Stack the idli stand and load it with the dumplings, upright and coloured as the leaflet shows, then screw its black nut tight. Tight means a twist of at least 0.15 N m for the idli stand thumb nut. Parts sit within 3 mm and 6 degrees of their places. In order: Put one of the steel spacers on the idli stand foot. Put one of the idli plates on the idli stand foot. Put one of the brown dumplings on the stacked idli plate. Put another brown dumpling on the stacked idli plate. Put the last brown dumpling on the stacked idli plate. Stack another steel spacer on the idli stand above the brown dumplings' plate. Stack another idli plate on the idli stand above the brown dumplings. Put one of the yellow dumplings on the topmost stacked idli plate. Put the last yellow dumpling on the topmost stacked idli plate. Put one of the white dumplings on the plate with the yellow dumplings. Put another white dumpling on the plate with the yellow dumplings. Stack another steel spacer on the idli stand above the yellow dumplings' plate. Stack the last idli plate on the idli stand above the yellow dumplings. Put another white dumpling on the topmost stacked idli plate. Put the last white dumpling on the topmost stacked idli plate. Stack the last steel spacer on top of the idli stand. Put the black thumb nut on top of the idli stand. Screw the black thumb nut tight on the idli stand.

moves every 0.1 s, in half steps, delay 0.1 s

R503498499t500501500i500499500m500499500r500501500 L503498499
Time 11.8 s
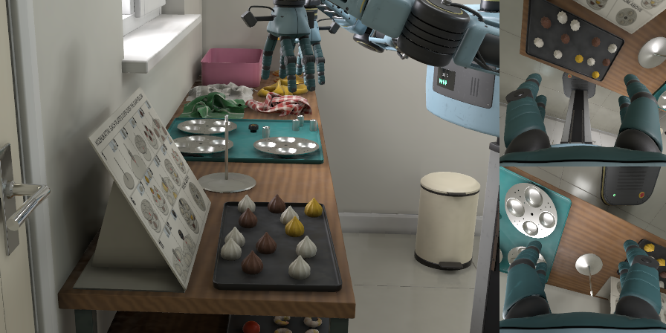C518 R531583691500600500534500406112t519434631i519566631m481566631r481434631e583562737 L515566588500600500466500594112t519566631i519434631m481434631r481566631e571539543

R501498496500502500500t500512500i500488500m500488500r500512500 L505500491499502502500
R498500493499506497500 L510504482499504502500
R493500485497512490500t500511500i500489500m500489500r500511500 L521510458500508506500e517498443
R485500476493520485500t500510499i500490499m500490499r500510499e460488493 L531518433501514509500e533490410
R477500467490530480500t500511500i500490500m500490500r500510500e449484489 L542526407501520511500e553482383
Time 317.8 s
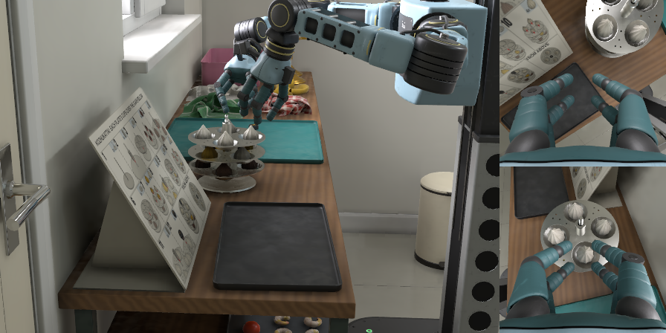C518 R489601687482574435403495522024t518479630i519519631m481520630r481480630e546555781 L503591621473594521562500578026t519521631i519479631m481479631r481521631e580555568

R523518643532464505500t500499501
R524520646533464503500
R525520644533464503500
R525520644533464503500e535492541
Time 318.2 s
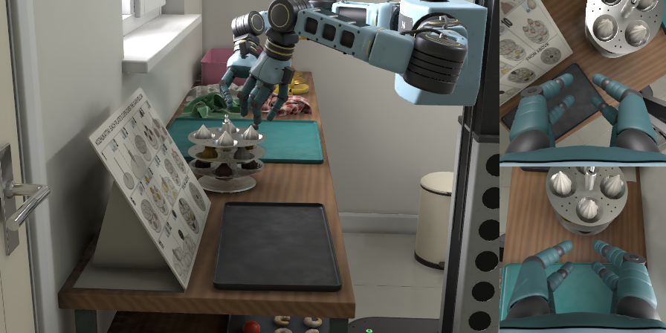C518 R492605709491583446400490502027t518478631i519522631m481521631r481479631e552555791 L503591621473594521562500578026t519521631i519479631m481479631r481521631e580555568

R525520644533464503500e535492539
R525520644533464503500e538488538
R524522646533464503500e538490536
R522522645532464505500
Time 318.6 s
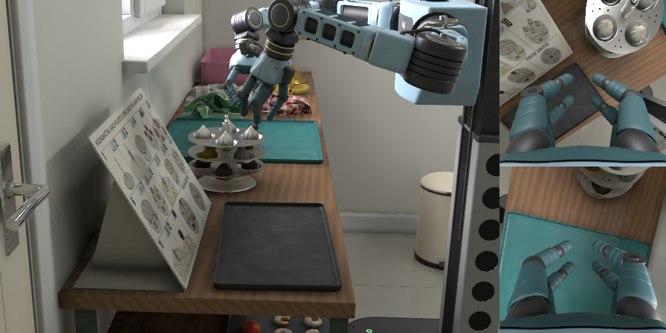C518 R495608731497591459402489482027t518478631i519522631m481522631r481478631e558554799 L503591621473594521562500578026t519521631i519479631m481479631r481521631e580555568

R523520643532464505500
R525522644533466503500
R525522644533466503500
R526524642533466503500
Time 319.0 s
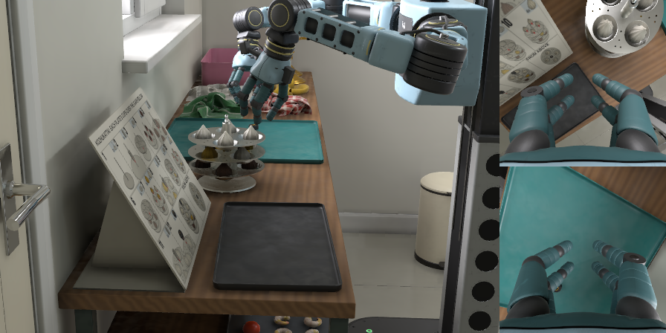C518 R498611754501597474408490463027t518478631i519522631m481522631r481478631e565553804 L503591621473594521562500578026t519521631i519479631m481479631r481521631e579556568

R524528639532466505500e540498526
R524540633530466504500e535500522
R521552623528470503500
R518570601525474502500
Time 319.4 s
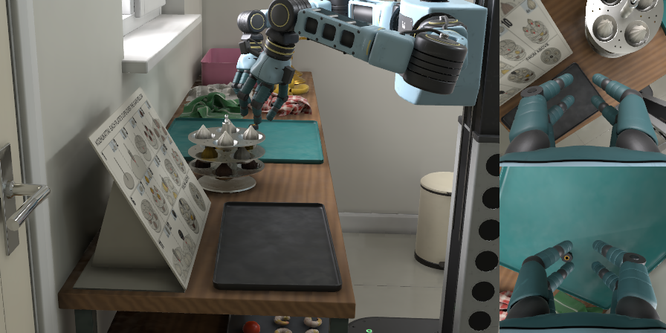C518 R501616775501599489416495446027t518478631i519522631m481522631r481478631e571554809 L503591621473594521562500578026t519521631i519479631m481479631r481521631e579556568

R516582577518482502500
R510578550513488500500
R507562528
R504538512
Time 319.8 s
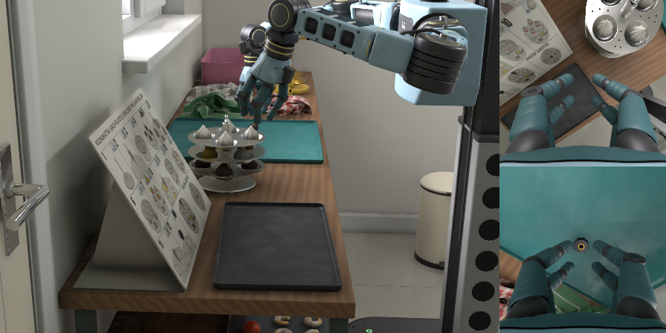C518 R503627787501600498422499438027t518478631i519522631m481522631r481478631e574556811 L503591621473594521562500578026t519521631i519479631m481479631r481521631e579556568

hold
hold
hold
hold
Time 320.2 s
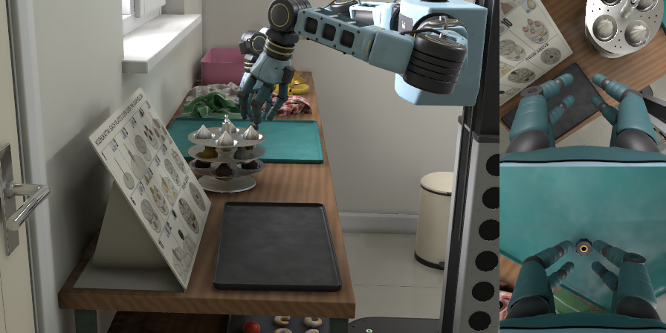C518 R503632788501600500422501437027t518478631i519522631m481522631r481478631e574558811 L503591621473594521562500578026t519521631i519479631m481479631r481521631e579556568

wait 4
R501500498
hold
hold
R501498498
hold
R503498499
hold
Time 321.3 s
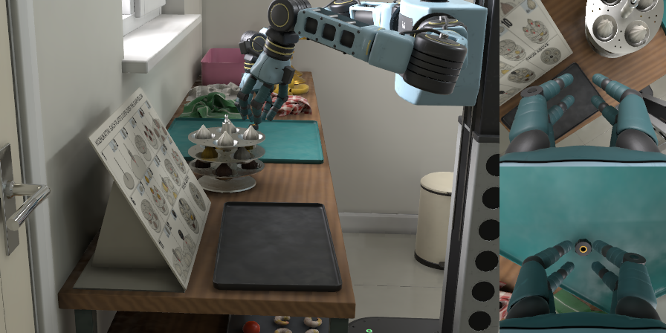C518 R503632788501600500422501437027t518478631i519522631m481522631r481478631e573558811 L503591621473594521562500578026t519521631i519479631m481479631r481521631e579556568

hold
R502506501
R500514500499500502500
R501528498
R501536498
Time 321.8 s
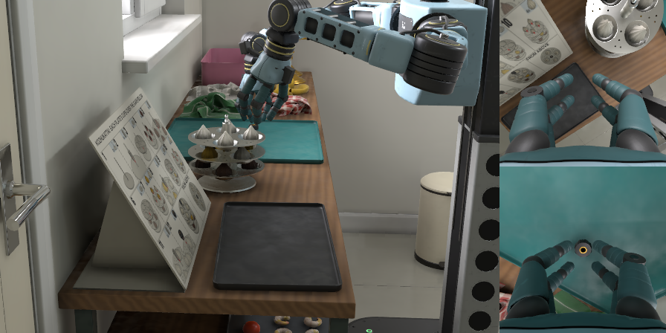C518 R503633788500600500422500437027t518478631i519522631m481522631r481478631e573558811 L503591621473594521562500578026t519521631i519479631m481479631r481521631e579556568

R503536499
R502530501
hold
R502510501
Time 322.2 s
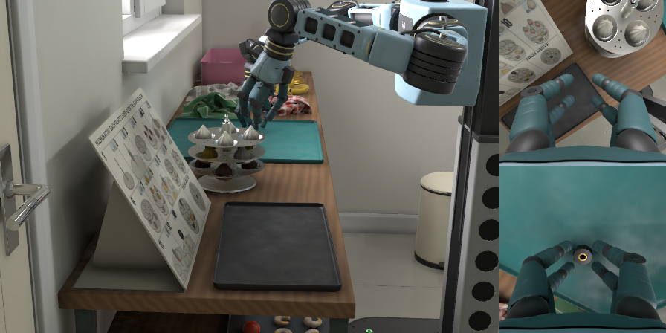C518 R503638788500600500422500437027t518478631i519522631m481522631r481478631e573560810 L503591621473594521562500578026t519521631i519479631m481479631r481521631e579556568

hold
Rt500506500i500495500m500495500r500505500
hold
Rt500506500m500494500r500505500
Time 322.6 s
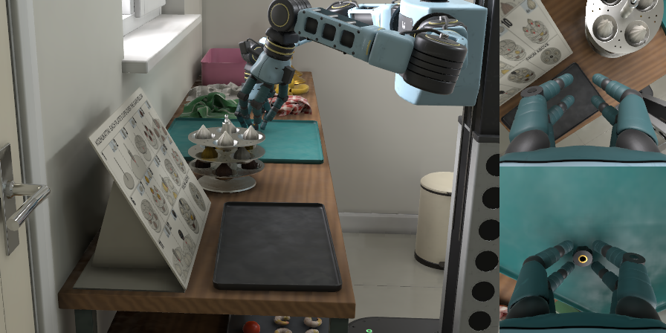C518 R503639788500600500422500437023t518481631i519520631m481520631r481480631e573560810 L503591621473594521562500578026t519521631i519479631m481479631r481521631e579556568

Rt500506500i500495500m500494500r500505500
Rt500506500i500495500m500495500r500505500
Rt500506500m500494500r500505500
Rt500506500i500495500m500494500r500505500
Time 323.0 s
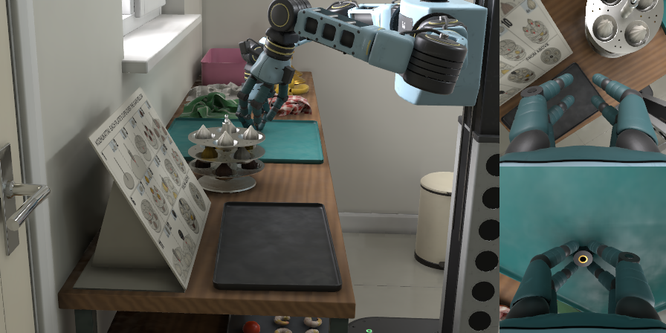C518 R503639788500600500422500437010t518488631i519515631m481514631r481486631e573560810 L503591621473594521562500578026t519521631i519479631m481479631r481521631e579556568

Rt500506500i500495500m500494500r500506500
Rt500506499i500495500m500493499r500506500
Ri500495500m500492499r500506500
Ri500494499r500506499
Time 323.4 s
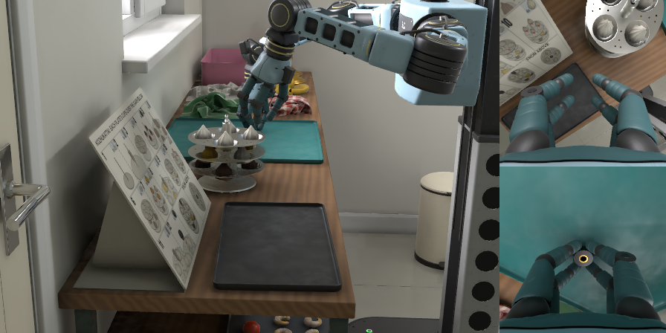C518 R503639788500600500422500437004t519491632i519512632m481512633r481490632e573560810 L503591621473594521562500578026t519521631i519479631m481479631r481521631e579556568

Ri500493499r500506499
Rt500505498i500495498m500493497r500506498
Rt500508496i500490495m500488494r500511495
Rt499512495i500485493m500483492r500516492
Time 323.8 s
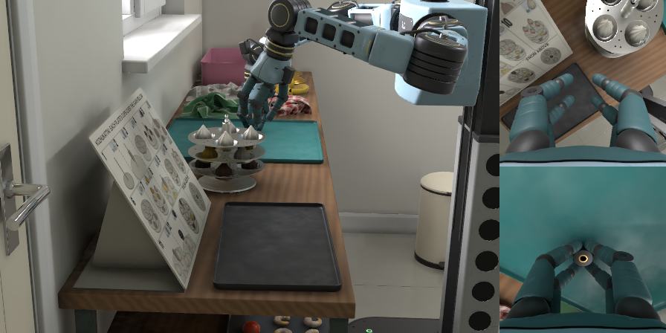C518 R503639788500600500422500437002t519492632i519511632m481511633r481491633e573560810 L503591621473594521562500578026t519521631i519479631m481479631r481521631e579556568

Rt499511495i500485493m500482492r500517492
hold
R501492498502498501500
R500480494502494501500
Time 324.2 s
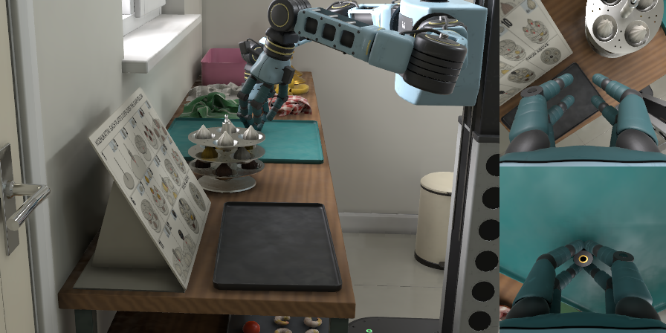C518 R503639788500600500422500437000t519495631i519509631m481508632r481493632e573560810 L503591621473594521562500578026t519521631i519479631m481479631r481521631e579556568

R498464480500482500500
R493448458500464500500
R489436433500442500500e477474488
R485434413500426500500
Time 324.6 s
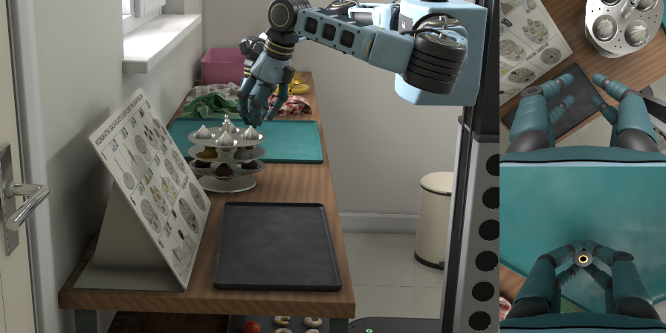C518 R502634784500600500430500429000t519495631i519509631m481508632r481493632e572559810 L503591621473594521562500578026t519521631i519479631m481479631r481521631e579556568

R483436401500414500500
R483440395500410500500
R481444394500408500500
R481446394500406500500
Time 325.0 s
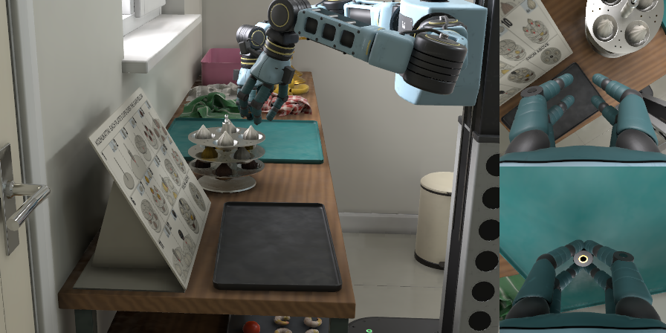C518 R500624769500600500468500405000t519495631i519509631m481508632r481493632e567556806 L503591621473594521562500578026t519521631i519479631m481479631r481521631e579556568

R482448392500406500500e448478453
R482448392498406499500
R484448393498408499500
R483448395500408500500
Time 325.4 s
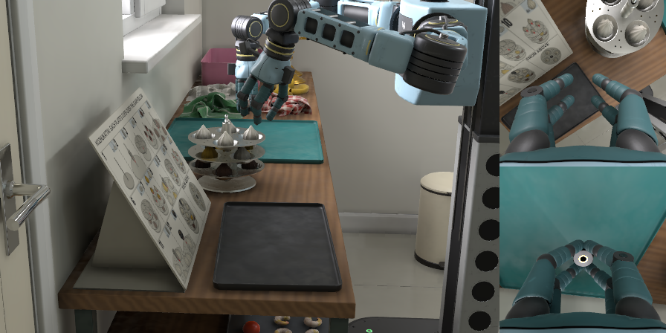C518 R497616753500600500518500402000t519495631i519509631m481508632r481493632e559553799 L503591621473594521562500578026t519521631i519479631m481479631r481521631e579556568

R482450392499408502500
R481450394499406502500
R482450392497406501500e451480422
R484448393498406499500
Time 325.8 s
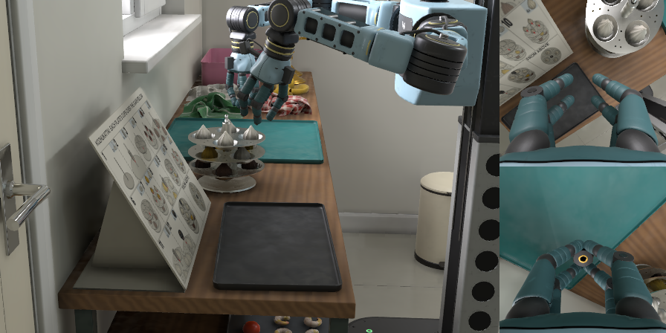C518 R494609736500600500563500422000t519495631i519509631m481508632r481493632e551550789 L503591621473594521562500578026t519521631i519479631m481479631r481521631e579556568

R484448393500406500500
R484448393500408500500
R483448395499408502500
R483448395499408502500
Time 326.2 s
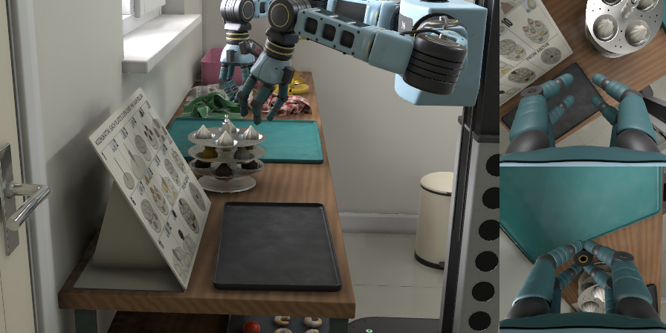C518 R491601719501600500592499462000t519495631i519509631m481508632r481493632e544547776 L503591621473594521562500578026t519521631i519479631m481479631r481521631e579556568

R484452399499410502500e479482400
R484454404499414502500e484482397
R487462420499428502500e489484408
R492470438497444501500
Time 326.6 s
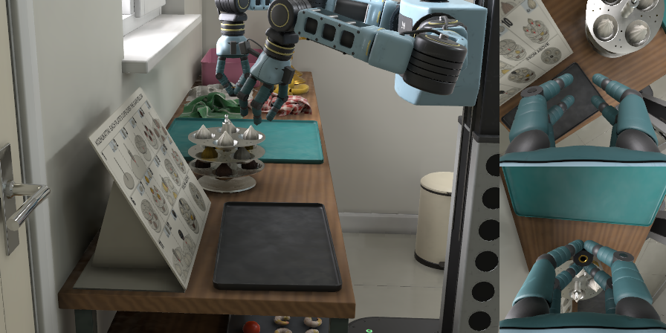C518 R488593703501600500600499509000t519495631i519509631m481508632r481493632e541545761 L503591621473594521562500578026t519521631i519479631m481479631r481521631e579556568

R496480461499464502500
hold
R502496494499492502500
hold
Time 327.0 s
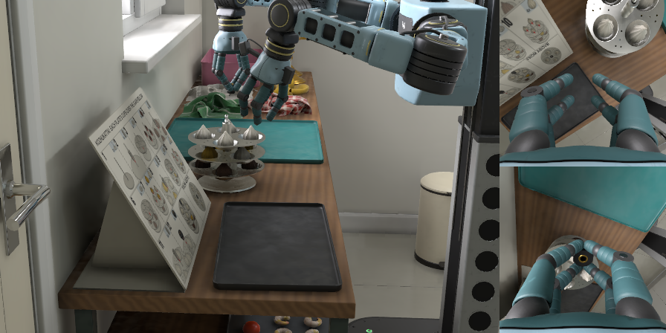C518 R487590697501600500596499528000t519495631i519509631m481508632r481493632e540543752 L503591621473594521562500578026t519521631i519479631m481479631r481521631e579556568

hold
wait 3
R503498503
R502498505
hold
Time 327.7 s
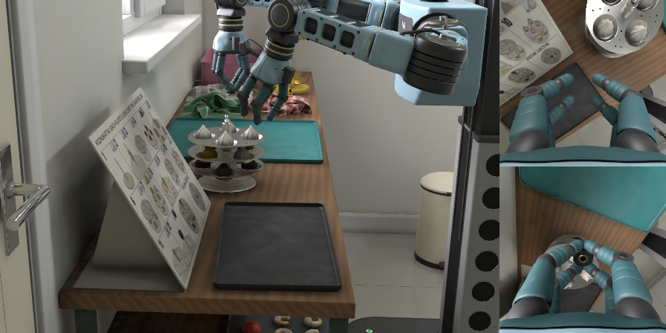C518 R487590697500600500596500529000t519495631i519509631m481508632r481493632e540543752 L503591621473594521562500578026t519521631i519479631m481479631r481521631e579556568

hold
hold
B500501500
B500508500
B500520500
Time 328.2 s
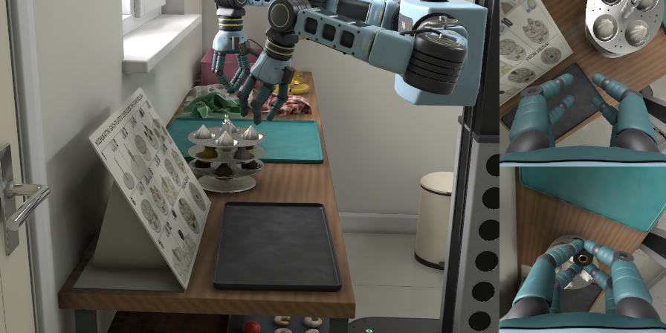C518 R487590697500600500596500529000t519495631i519509631m481508632r481493632e540543752 L503591621473594521562500578026t519521631i519479631m481479631r481521631e579556568

B500534500
B500544501
B500548501
B500546501
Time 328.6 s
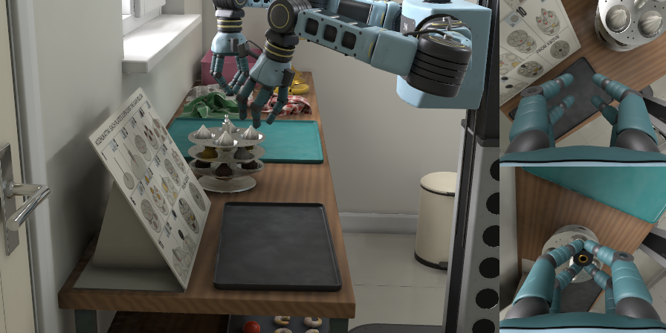C518 R486590685500600499596500529000t519495631i519509631m481508632r481493632e539543739 L502590609473594521562500578026t519521631i519479631m481479631r481521631e579556555

B500539500
B500527500
B500513500
hold
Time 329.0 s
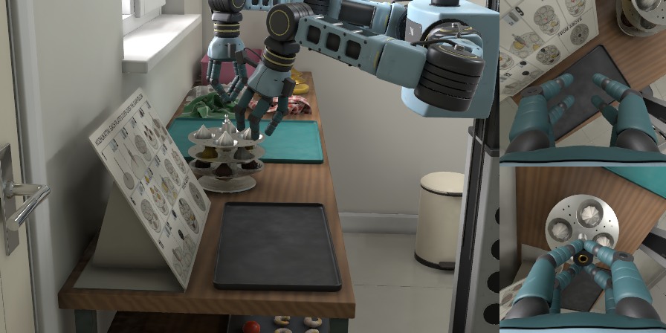C518 R485590667500600500596500529000t519495631i519509631m481508632r481493632e538543723 L501591591473594522562499579026t519521631i519479631m481479631r481521631e578556539

hold
hold
hold
hold
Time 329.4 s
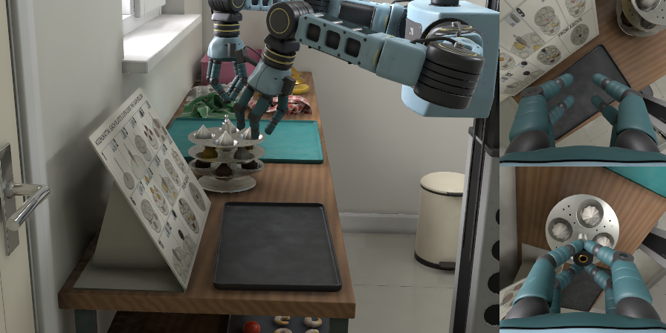C518 R485590668500600499596500529000t519495631i519509631m481508632r481493632e538543722 L501590592473594521562500578026t519521631i519479631m481479631r481521631e578556538

hold
hold
hold
hold
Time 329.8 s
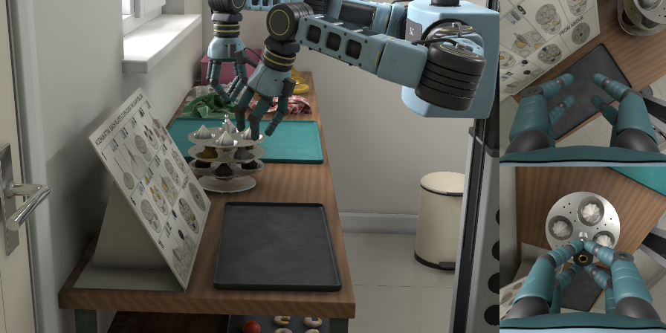C518 R485590667500600500596500529000t519495631i519509631m481508632r481493632e538543722 L501591591473594521562500579026t519521631i519479631m481479631r481521631e578556538

hold
R504492501
R504486501
hold
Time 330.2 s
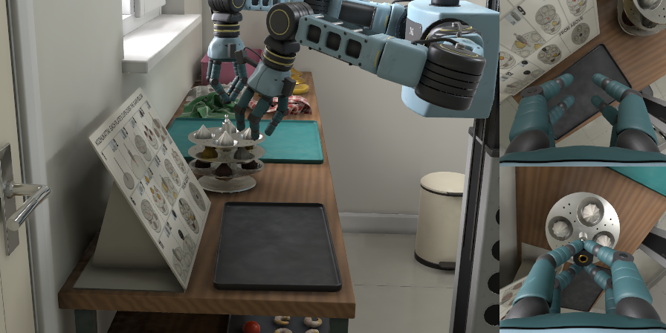C518 R485590667500600500596500529000t519495631i519509631m481508632r481493632e538543722 L501591591473594521562500579026t519521631i519479631m481479631r481521631e578556538

R504494501
R502514501
R502532501
R504538501
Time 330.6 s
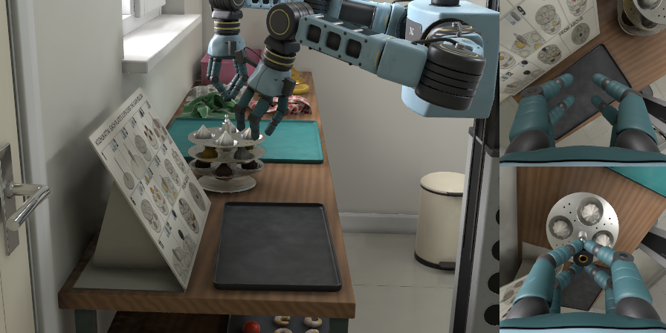C518 R485589667500600500596500529000t519495631i519509631m481508632r481493632e538543722 L501591591473594521562500579026t519521631i519479631m481479631r481521631e578556538

R504534501
R504522501
hold
hold
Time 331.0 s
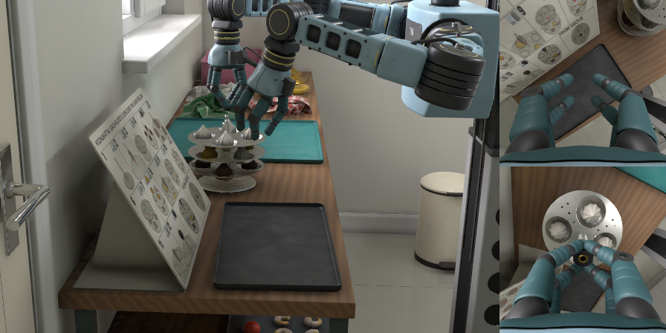C518 R485595666500600500596500529000t519495631i519509631m481508632r481493632e538546722 L501591591473594521562500579026t519521631i519479631m481479631r481521631e578556538

hold
hold
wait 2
R503500503500496500500
R501500503500488500500
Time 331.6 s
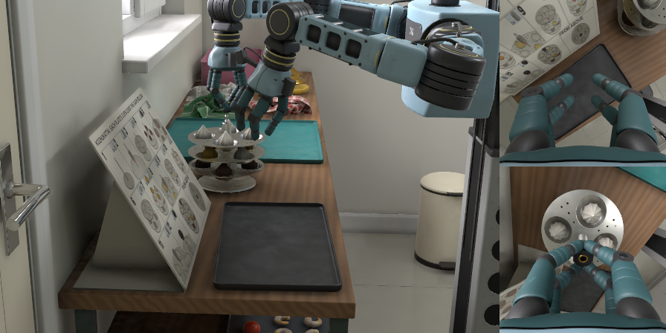C518 R485596666500600500596500529000t519495631i519509631m481508632r481493632e538546722 L501591591473594521562500579026t519521631i519479631m481479631r481521631e578556538

R501502503500480500500
R499502502499476502500
R501502503499478502500
hold
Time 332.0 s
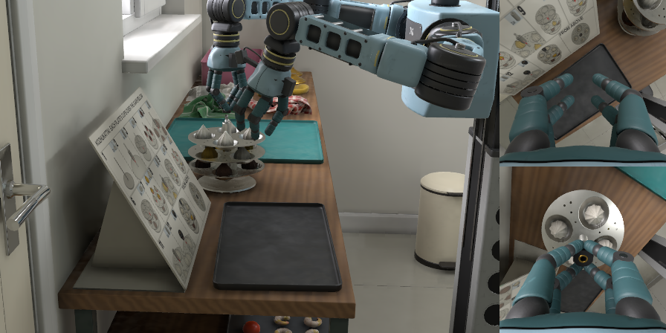C518 R485596666500600500593500537000t519495631i519509631m481508632r481493632e538546722 L501591591473594521562500579026t519521631i519479631m481479631r481521631e578556538

R501502503
R501506503
R501510503
R504512501
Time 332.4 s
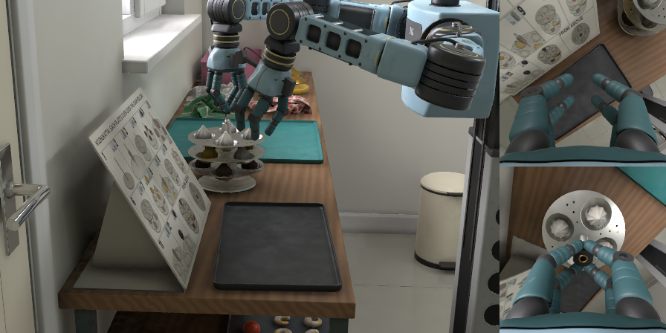C518 R485597666500600500591500542000t519495631i519509631m481508632r481493632e538547722 L501591591473594521562500579026t519521631i519479631m481479631r481521631e578556538

R504512501
R503512503
R503514503
R503514503
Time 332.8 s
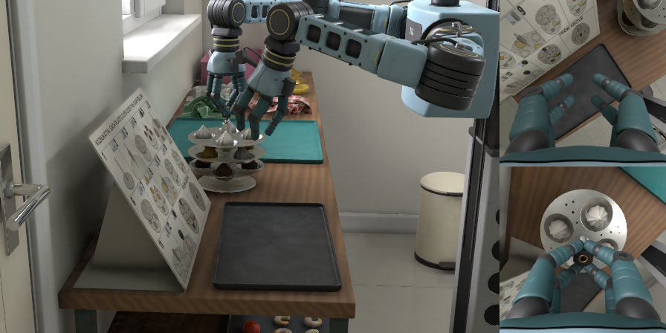C518 R485599666500600500591500542000t519495631i519509631m481508632r481493632e538548723 L501591591473594521562500579026t519521631i519479631m481479631r481521631e578556538

R504512501
R502512501
R502510501
hold
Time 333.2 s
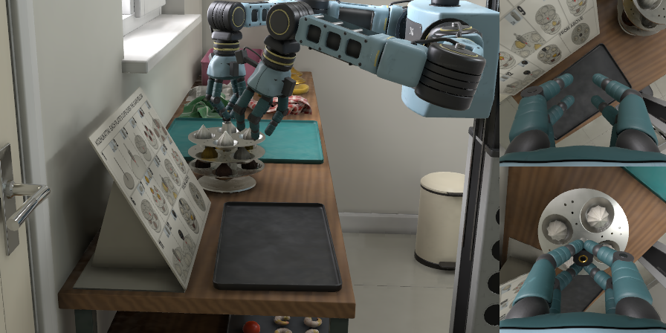C518 R485601666500600500591500542000t519495631i519509631m481508632r481493632e538549723 L501591591473594521562500579026t519521631i519479631m481479631r481521631e578556538

R503498503
hold
hold
hold
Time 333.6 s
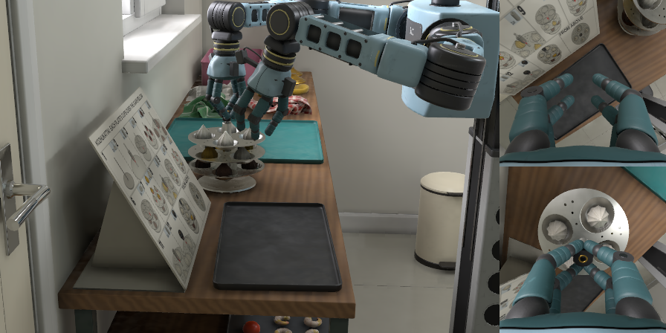C518 R485601666500600500591500542000t519495631i519509631m481508632r481493632e538549723 L501591591473594521562500579026t519521631i519479631m481479631r481521631e578556538

hold
hold
R502500501500544500500t499509496i500487494m500485493r500514493
R502500501500590500500t499504497i500492496m500491495r500508495
R502500501500626500500t499498499i500498499m500499498r500500498
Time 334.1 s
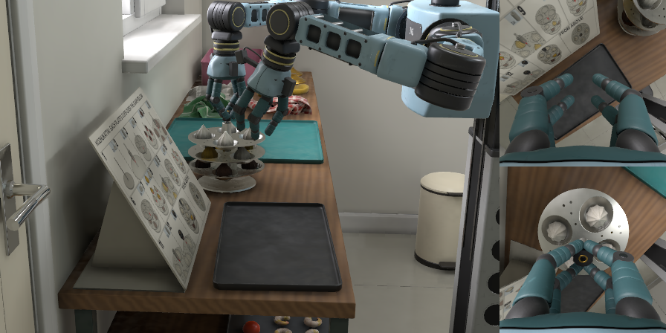C518 R485601666500600500594500533000t519495631i519509631m481508632r481493632e538549723 L501591591473594521562500579026t519521631i519479631m481479631r481521631e578556538

R502500501500642500500t499495500i500502500m500503499r500497499e499496491
R502498501500648500500t499495500r500497500
R502498501500650500500r500497500
R501498503500650500500t499497500i500502500e501494496
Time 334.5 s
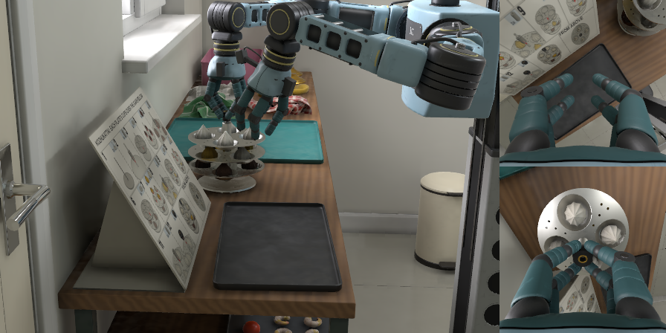C518 R485601667500600500592500461004t519490631i519510631m481511631r481490631e538549723 L501591591473594521562500579026t519521631i519479631m481479631r481521631e578556538

R501498503500650500500t499498501m500501500r500497500
R502498501500650500500
R502498501500650500500t500499500i500499500m500499499r500500499e499494491
R502498501500652500500t500504498i500493498m500492497r500507498
